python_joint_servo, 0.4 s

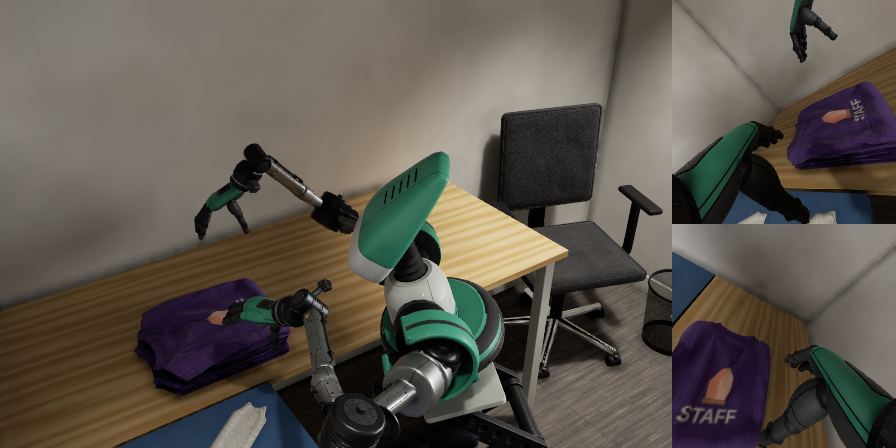R joints 90 58 -31 104 71 -104 25, 539 -303 298, 2 -1 -100, 99 12 2, 96, tips 15 -12 123, 21 105 124, 4 106 126, -13 107 122, -28 103 103. L joints 127 56 -91 140 59 -57 64, 452 14 217, 32 -21 -93, -75 54 -38, 96, tips 15 12 123, 21 -106 124, 4 -106 126, -13 -107 122, -28 -103 103. Torso joints 145. Base. Camera 298 1257 1209, -3 -86 -50, -100 6 -4
right.servo_j([1.566, 1.016, -0.536, 1.822, 1.240, -1.811, 0.430])
right.gripper.move(0.096)
right.move_thumb(0.015, -0.012, 0.123)
right.move_index(0.021, 0.105, 0.124)
right.move_middle(0.004, 0.106, 0.126)
right.move_ring(-0.013, 0.107, 0.122)
right.move_little(-0.028, 0.103, 0.103)
left.servo_j([2.208, 0.973, -1.594, 2.439, 1.034, -0.994, 1.118])
left.gripper.move(0.096)
left.move_thumb(0.015, 0.012, 0.123)
left.move_index(0.021, -0.106, 0.124)
left.move_middle(0.004, -0.106, 0.126)
left.move_ring(-0.013, -0.107, 0.122)
left.move_little(-0.028, -0.103, 0.103)
torso.move(0.145)
base.move(0.000, 0.000, 0.000)

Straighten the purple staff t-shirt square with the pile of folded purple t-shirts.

right.servo_j([1.579, 1.042, -0.545, 1.837, 1.270, -1.811, 0.440])
right.move_index(0.021, 0.105, 0.125)
right.move_middle(0.004, 0.106, 0.125)
right.move_little(-0.028, 0.105, 0.102)
left.servo_j([2.219, 0.971, -1.583, 2.449, 1.051, -1.007, 1.125])
left.move_middle(0.004, -0.107, 0.125)
left.move_little(-0.028, -0.105, 0.103)
